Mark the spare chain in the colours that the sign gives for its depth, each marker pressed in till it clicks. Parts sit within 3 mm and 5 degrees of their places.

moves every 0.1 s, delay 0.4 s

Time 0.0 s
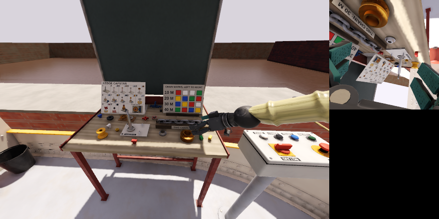C531 R540596365442562553430496429112e637492258

hold
R500498500
R500493500e500493500
R499486500e500486501
R499480500e500480501
R499476500e499477499
R500473500e498475497
R500475500e499477498
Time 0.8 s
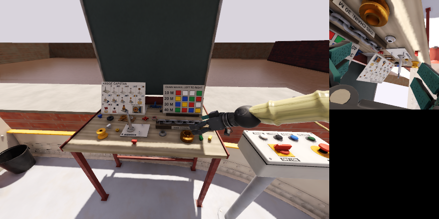C531 R540595365442562553430496429112e637493258

R499477500e500478499
R499479500e500479500
R500481500e500480501
R500481500e500480501
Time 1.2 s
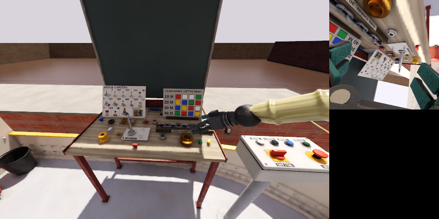C531 R540594365442562553430496429112e637492257

R499479500e500479500
R499479500e500479500
R499479500e500480500
R500480500e500480500
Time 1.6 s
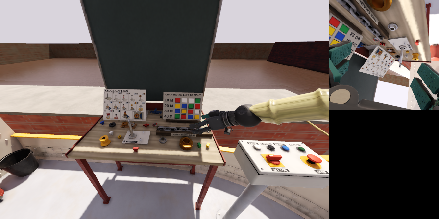C531 R540594365442562553430496429112e637492257

R500480500e501480500
R499482500e501481502
R499487500e502484504
R500493500e501491503
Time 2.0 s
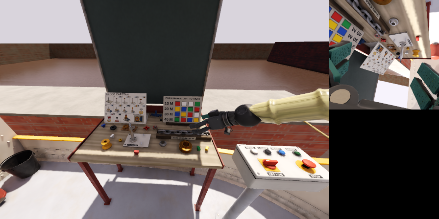C531 R540594365442562553430496429112e637492257

R500498500
hold
hold
hold
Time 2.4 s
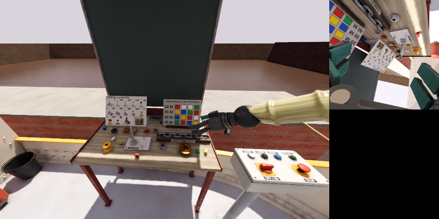C531 R540595365442562553430496429112e637492258

hold
B502500505
B506500516
B511500531
R498501503 B516501545
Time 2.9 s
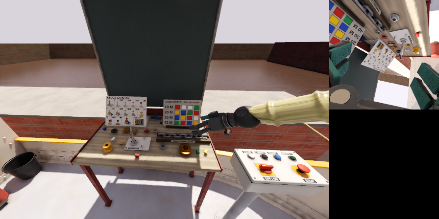C531 R540596365442562553430496429112e637492258

B520501556
R498500502 B523501564
R498500500 B525502570
R498500500 B526502574
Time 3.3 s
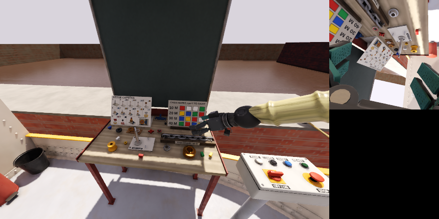C531 R540595365442562553430496429112e638492255

B526502572
B525502568
B523501561
R500499499 B519501552
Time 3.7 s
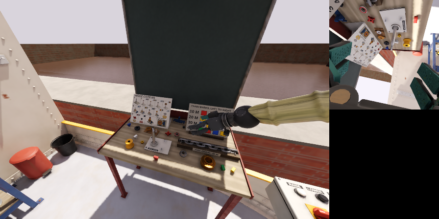C531 R539596365442562553430496429112e637492253

B514501541
B510501527
R500498498 B505500512
R502499498
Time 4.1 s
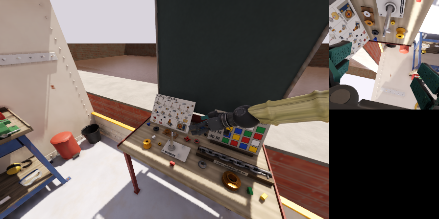C531 R540596365442562553430496429112e637492254

hold
R500499499
hold
hold
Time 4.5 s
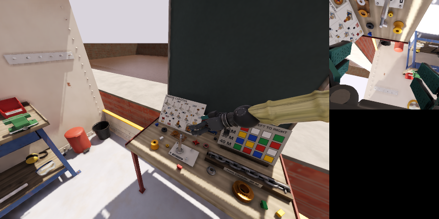C531 R540596365442562553430496429112e637492258

hold
hold
hold
hold
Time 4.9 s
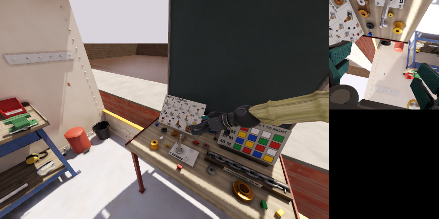C531 R540596365442562553430496429112e637492258

R493504510500499498500
R485509522502497495500
R477516534505492489500
R473521540508488484500
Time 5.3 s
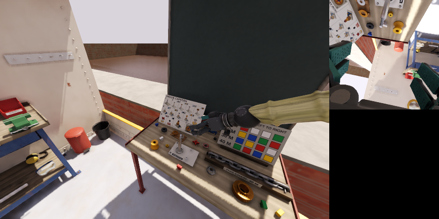C531 R540596365442562553430496429112e637492258

R474521539511484481500
R476520536514481479500
R478520534515479479500
R477521534514478479460
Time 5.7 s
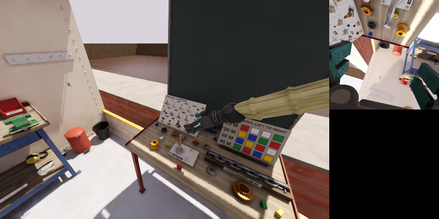C531 R533601375445566552437507423112e629490269

R477521535513478479460
R477521534513478479460
R478521534513478479460
R478521534513477480500
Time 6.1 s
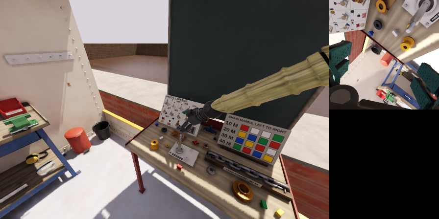C531 R523610391451571550468539414112e610489289

R478521534512476480500
R478521535512476480500
R478520535512476480500e472524529
R477520534511476480500e478528528
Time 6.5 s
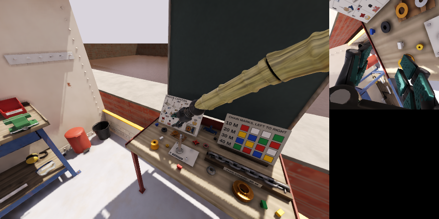C531 R513619406457576548512558419051e592493304

R478520535510476481500
R478520535510475481500
R478519536510475481500
R477518536510475481500
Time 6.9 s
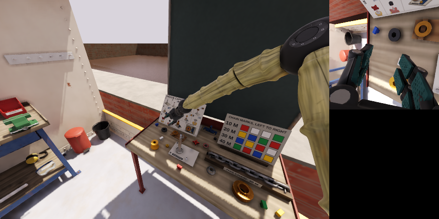C531 R503628421462580547556560442052e580503318

R477518535509474481500
R478519536508474481500
R478520536508474482500
R478521536507474482500
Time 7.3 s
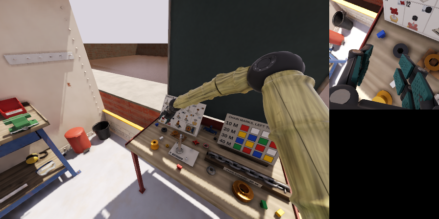C531 R493637436468583545586545477052e573519330

R477522535506477483500e470554518
R479523534504481486500e465553514
R484522527503487490500e467544510
R489519519502493493500
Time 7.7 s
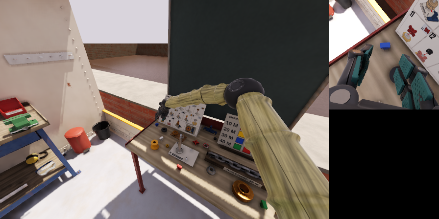C531 R483645451474586543596521518052e566540340

R495512510
R499505504
R501501501
R501500500500500500500
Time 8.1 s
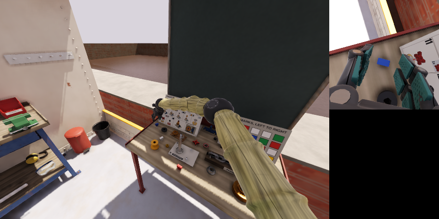C531 R475655464479589540590502543052e552562346

hold
hold
R501507500
R502515502
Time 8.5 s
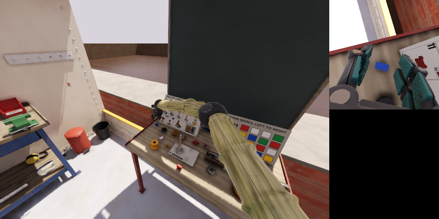C531 R474658466480589541590500543052e547567347

R501522503500501500500
R500522503
R500520502
R501514502
